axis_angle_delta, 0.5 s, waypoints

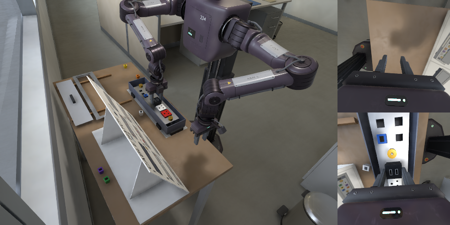R 363 6 70, -1 0 -100, -100 -1 1, 44. L 348 368 94, 0 0 -100, 100 0 0, 38. Base. Camera 841 774 830, -43 -58 -69, -83 55 6

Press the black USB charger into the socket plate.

right position: 0.0 0.0 -1.4; rotation: -0.03 -0.58 -0.81 1.0; gripper: 3.4
left position: 0.0 0.0 0.0; rotation: 0.75 -0.46 -0.48 0.4
base: 0.1 0.0 0.0
